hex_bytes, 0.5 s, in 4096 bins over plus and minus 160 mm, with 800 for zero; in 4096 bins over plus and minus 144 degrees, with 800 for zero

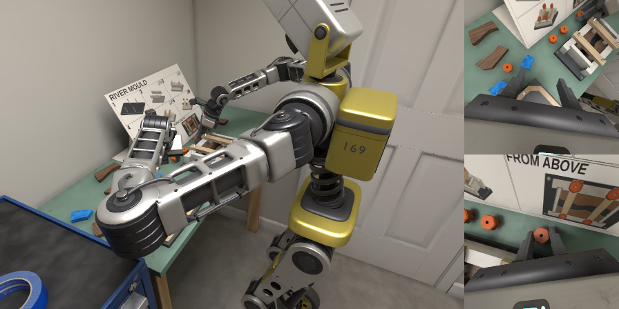R -131 595 1022, -45 89 -1, -3 0 100, 30. L -192 479 690, -11 81 58, 98 0 19, 65. Base. Camera 614, 1 55 83, 100 -2 0

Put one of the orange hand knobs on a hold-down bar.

90E77D51B800800800FFF800800800800800800697800800800
